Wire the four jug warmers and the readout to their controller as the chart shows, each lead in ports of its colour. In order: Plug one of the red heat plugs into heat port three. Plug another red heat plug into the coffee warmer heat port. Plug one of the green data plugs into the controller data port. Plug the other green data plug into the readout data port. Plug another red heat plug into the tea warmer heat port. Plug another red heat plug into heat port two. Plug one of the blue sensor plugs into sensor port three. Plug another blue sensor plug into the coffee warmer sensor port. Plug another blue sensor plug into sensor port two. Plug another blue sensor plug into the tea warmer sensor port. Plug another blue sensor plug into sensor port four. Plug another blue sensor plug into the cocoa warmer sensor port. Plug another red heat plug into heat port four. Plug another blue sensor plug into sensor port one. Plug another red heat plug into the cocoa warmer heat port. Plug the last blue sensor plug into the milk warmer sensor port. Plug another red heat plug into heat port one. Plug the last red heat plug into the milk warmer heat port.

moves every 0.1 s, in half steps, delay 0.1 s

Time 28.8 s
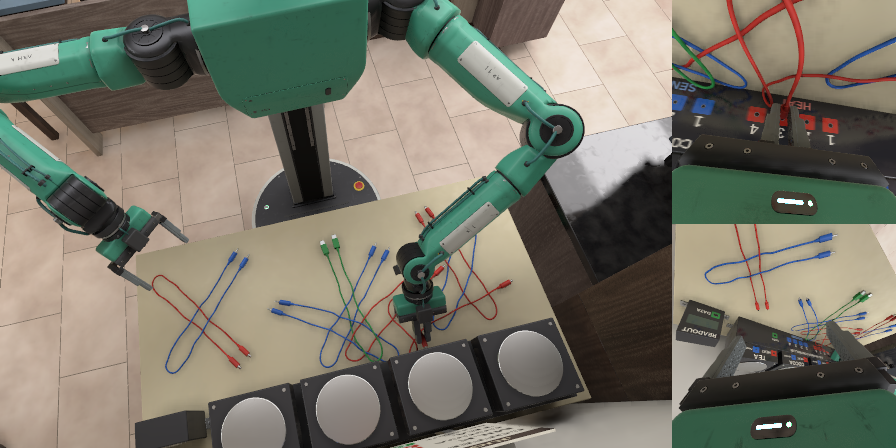C566 R400712323543587474552500586110e305658397 L540765290514577438598500522011e595678376

L502498490e495498495
Le497502497
hold
L501498496
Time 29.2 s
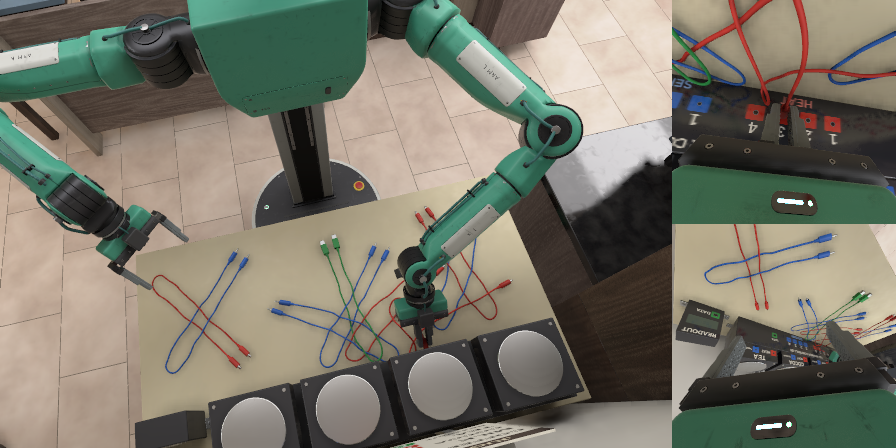C566 R400712323543587474552500586110e305657397 L540765288514577438598500522011e594677375

hold
hold
L502498490
L503498486
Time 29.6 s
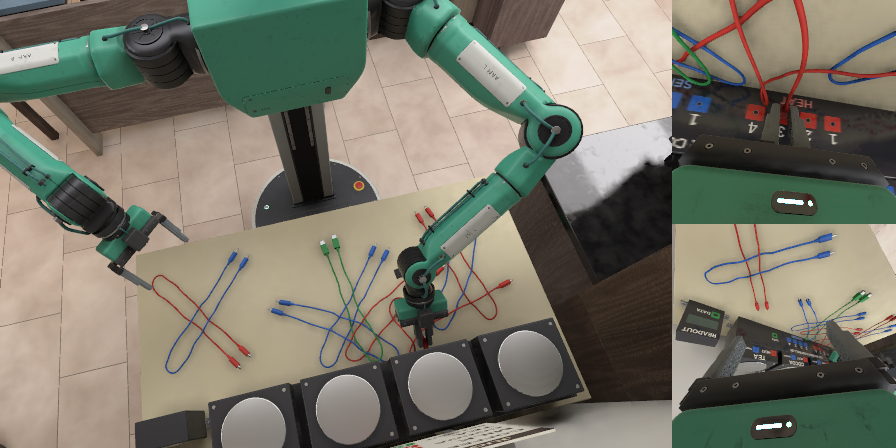C566 R400712323543587474552500586110e305657397 L540765288514577438597500522011e594677375

L504500484
L504500482
L504500482
hold
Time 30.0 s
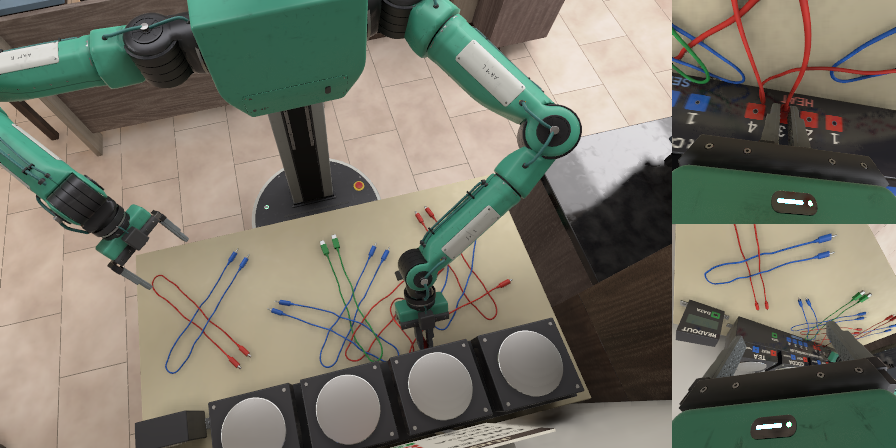C566 R400712323543587474552500586110e305657396 L541765287514577438598500522011e593677374

hold
hold
L503500488
L501500486
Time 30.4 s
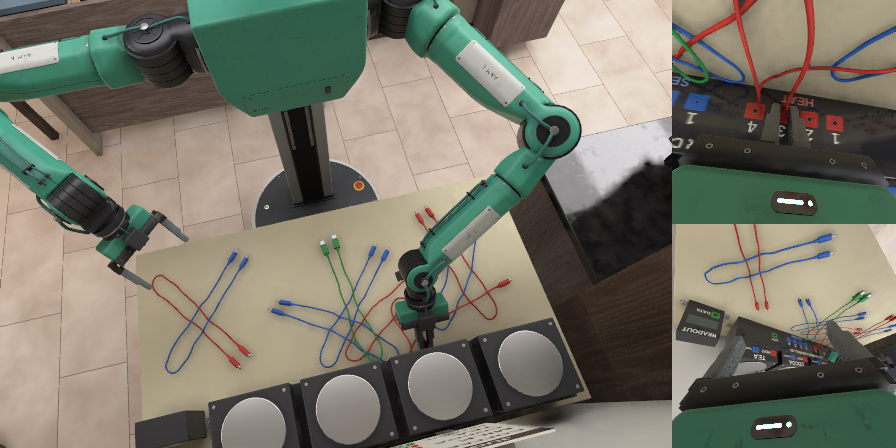C566 R400712323543587474552500586110e305657396 L541765287514577438598500522011e593677374

hold
hold
L503500486496502501500
hold
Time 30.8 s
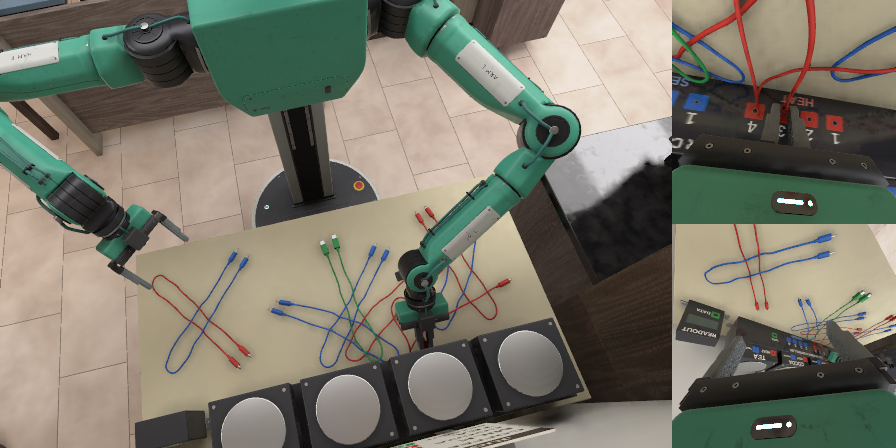C566 R400712323543587474552500586110e305657396 L541765287514578438597500522011e593677374

hold
L500500492
L498498502
L497498505e500500500
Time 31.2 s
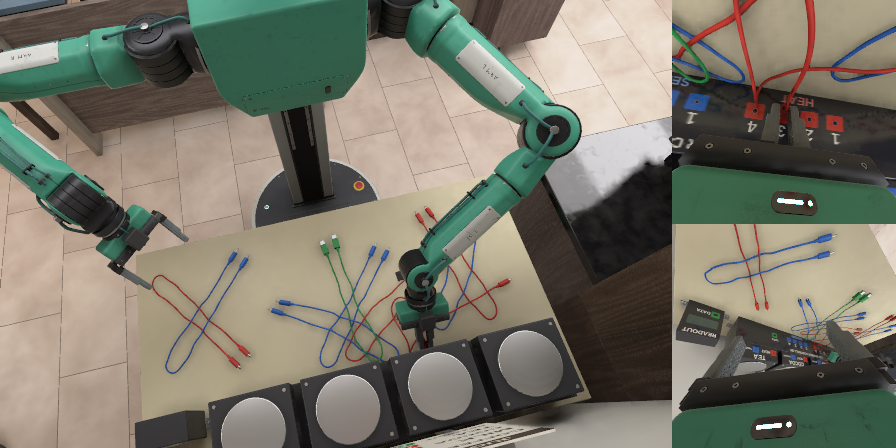C566 R400712323543587474552500586110e305657396 L541765287514577438598500522011e594677375

Le498496498
L497498505
hold
L497498505500500500511
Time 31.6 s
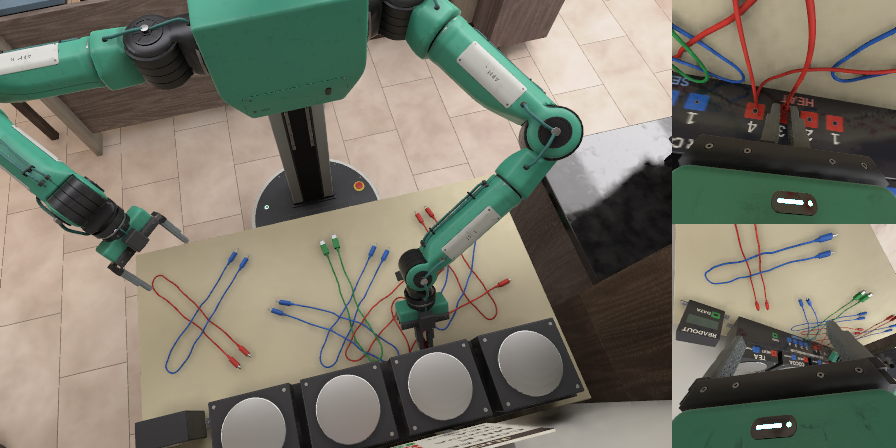C566 R400712323543587474552500586110e305657397 L541765287514576437598500522011e594677375

hold
hold
hold
hold
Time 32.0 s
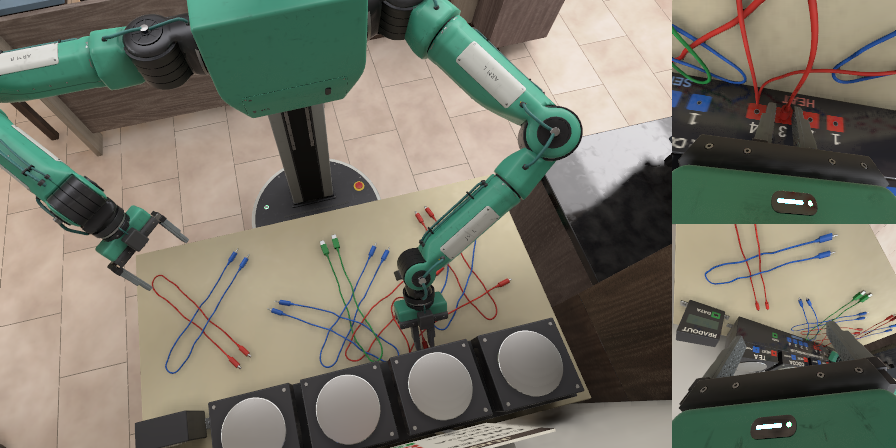C566 R400712323543587474552500586110e305657397 L540765287514576437598500522022e594677375

L501488513
L498470526
L492460545502486502500
L487462565503468503504e502494500
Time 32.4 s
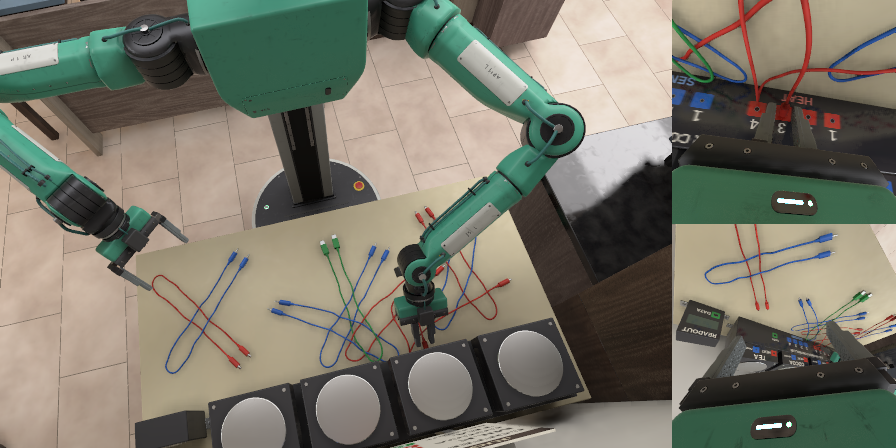C566 R400712323543587474552500586110e305657397 L540762290514576437598500522022e596676376

L494472570504456501500e494498492
L506480565504448501500
L528488556505446503500
L551496545505446503500
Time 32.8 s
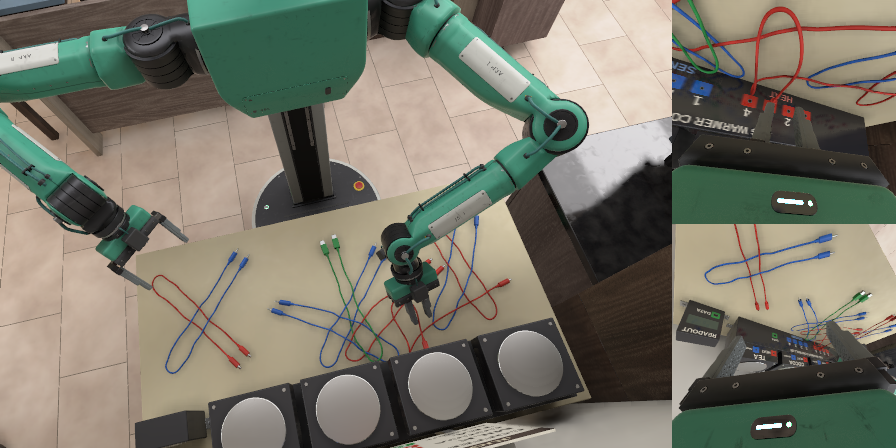C566 R400712323543587474552500586110e305657397 L539755303530578446587501549026e596675376

L568502534505446503500e509508512
L575504532503446503500e509506512
L575502530503446505500e514506518
L573504529503448505500e516508520
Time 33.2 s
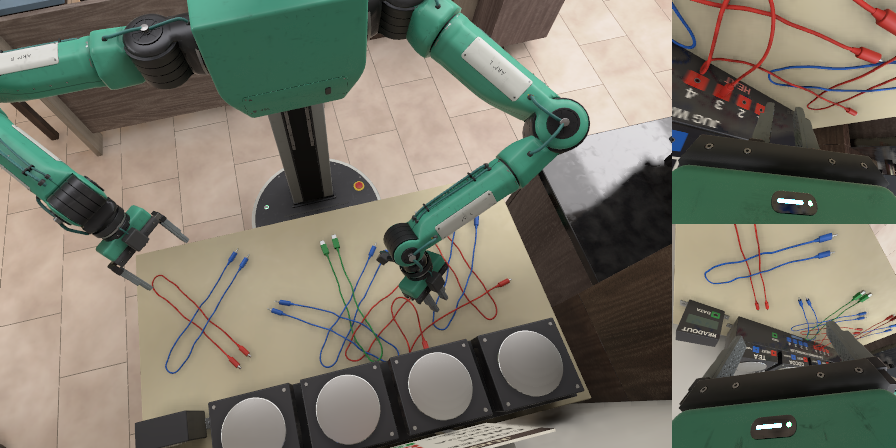C566 R400712323543587474552500586110e305657397 L552755311547581464560501580026e598677379

L574502527503448505500e516504520
L572504527501450504500
L570504526501452504500
L567504528501452504500
